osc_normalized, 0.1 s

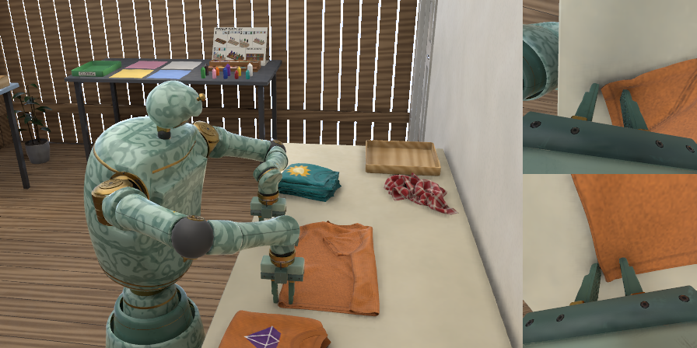R 512 -120 14, 1 0 -100, 98 20 1, 31. L 353 204 14, 0 1 -100, 98 19 0, 35. Base. Camera 915 -1287 919, -33 85 -40, 93 35 -3

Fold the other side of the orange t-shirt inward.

[0.000, 0.000, 0.000, 0.000, 0.000, 0.000, 0.44, 0.000, 0.000, 0.000, 0.000, 0.000, 0.000, 0.37, 0.000, 0.000, 0.000]
